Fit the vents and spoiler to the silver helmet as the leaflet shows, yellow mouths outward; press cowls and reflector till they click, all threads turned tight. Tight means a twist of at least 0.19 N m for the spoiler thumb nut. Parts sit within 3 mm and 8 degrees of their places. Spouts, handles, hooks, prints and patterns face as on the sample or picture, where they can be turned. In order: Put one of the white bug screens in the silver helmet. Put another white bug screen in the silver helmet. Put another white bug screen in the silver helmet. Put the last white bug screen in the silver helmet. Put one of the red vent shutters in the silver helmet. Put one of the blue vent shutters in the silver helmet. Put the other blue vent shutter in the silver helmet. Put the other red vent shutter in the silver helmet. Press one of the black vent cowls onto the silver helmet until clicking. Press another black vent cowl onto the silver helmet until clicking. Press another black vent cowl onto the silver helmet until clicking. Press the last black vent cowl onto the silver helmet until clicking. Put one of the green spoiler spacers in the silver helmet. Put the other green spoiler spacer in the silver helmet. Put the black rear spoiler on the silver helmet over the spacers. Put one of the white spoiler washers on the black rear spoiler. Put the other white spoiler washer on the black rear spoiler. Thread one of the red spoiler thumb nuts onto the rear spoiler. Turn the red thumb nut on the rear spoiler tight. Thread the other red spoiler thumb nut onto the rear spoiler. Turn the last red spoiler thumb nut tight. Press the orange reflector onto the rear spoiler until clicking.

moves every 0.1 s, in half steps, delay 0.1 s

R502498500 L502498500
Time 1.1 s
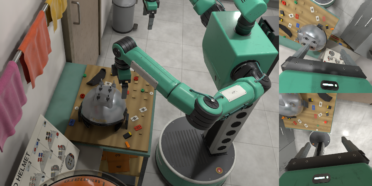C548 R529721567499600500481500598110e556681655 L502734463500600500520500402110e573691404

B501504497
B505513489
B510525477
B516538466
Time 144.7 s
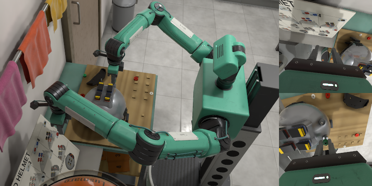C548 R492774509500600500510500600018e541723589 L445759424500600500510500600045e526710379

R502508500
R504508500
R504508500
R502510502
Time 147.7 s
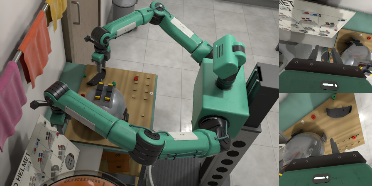C548 R471779535500600500548500587033e543727595 L445759424500600500510500600045e526710379

R446568570502536502500
R448572568500534500500
R450572566500534500500
R452572566500536502500
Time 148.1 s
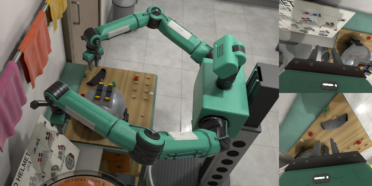C548 R459794549501600499569500572033e541736596 L445759424500600500510500600045e526710379

R454574564502534502500
R454574560502532502500
R460572551500530502500e475542477
R467568543500526500500
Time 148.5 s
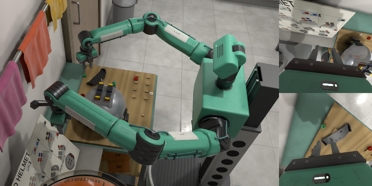C548 R449810562500600500585500553033e538745593 L445759424500600500510500600045e526709379

R479556531500520502500
R487548518502512502500
R494532510502506502500
R498518504
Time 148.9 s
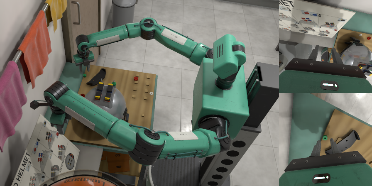C548 R446820566500600500590500544033e535751591 L445759424500600500510500600045e526709379

R502508500
R502502500500500500500
R502500500
hold
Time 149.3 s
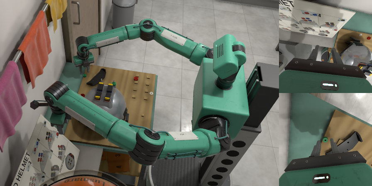C548 R445822567500600500590500544033e535752591 L445759424500600500510500600045e526709379

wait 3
R504508500
R504518498
R504524500
R502522500
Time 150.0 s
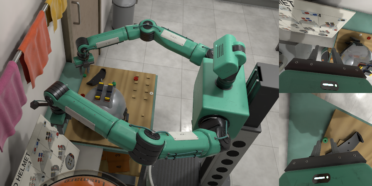C548 R445824566500600500590500544033e535753591 L445759424500600500510500600045e526709379

R502516500
R502508500
hold
hold
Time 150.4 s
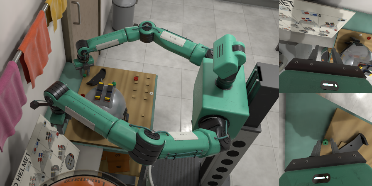C548 R445828566500600500590500544033e535755590 L445759424500600500510500600045e526709379

R504498500500500500482
hold
R502498500
hold
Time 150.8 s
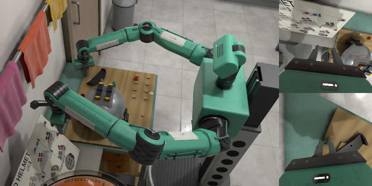C548 R446828566500600500590500544019e535755590 L445759424500600500510500600045e526709379

hold
hold
R502486500
R504470498
R508446492
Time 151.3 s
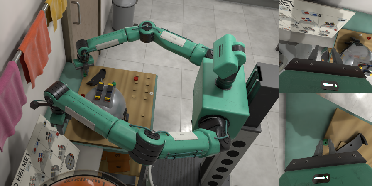C548 R445825566500600500590500544019e535754591 L445759424500600500510500600045e526709379

R513428480
R523416463
R530412449
R534410441e508448496
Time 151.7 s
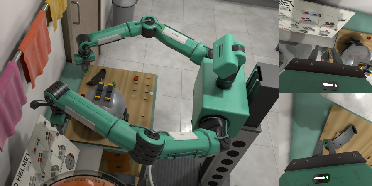C548 R449809559500600501590500544019e537745593 L445759424500600500510500600045e526709379

R534410439e506448490
R536412439500502498500e504452486
R534412439
R534412441498502500500
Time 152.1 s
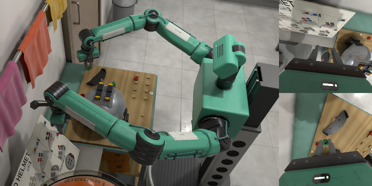C548 R456791546500600501590500543019e539733591 L445759424500600500510500600045e526710379

R534412441498504500500
R536416437
R540422431500502500500
R542432427500502500500
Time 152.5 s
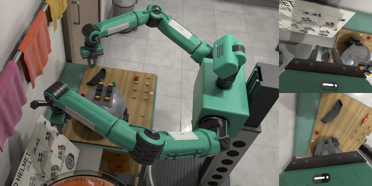C548 R464774533500600500591500541019e540724588 L445759424500600500510500600045e526710379

R542440425e499462466
R542456425
R540472431
R534494445
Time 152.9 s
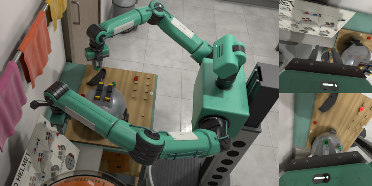C548 R472764517500600500591500541019e540717582 L445759424500600500510500600045e526709379

R527508459
R517518473
R512520486
R506516496
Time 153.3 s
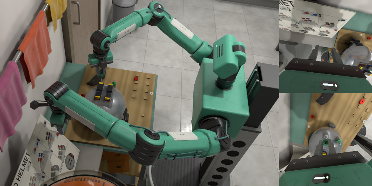C548 R476767511500600500591500541019e539718580 L445759424500600500510500600045e526710379

R504510500
R502506502
hold
R502500502
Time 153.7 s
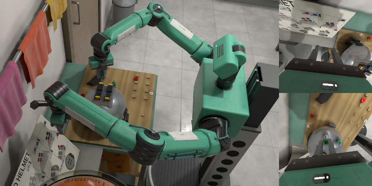C548 R476769511500600500591500541019e539718580 L445759424500600500510500600045e526709379

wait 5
R502500502
R504504502
R504506502
R504506502
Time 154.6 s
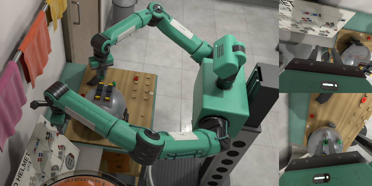C548 R476770511500600500591500541019e539719581 L445759424500600500510500600045e526710379

R504506502
R502506500
R502506500
R502506500
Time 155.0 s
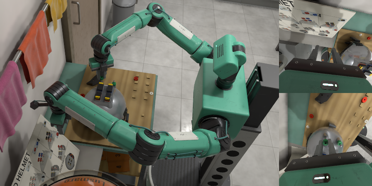C548 R476772511500600500591500541019e539720581 L445759424500600500510500600045e526709379

R504508502
R502508502
R502508502
R502508502
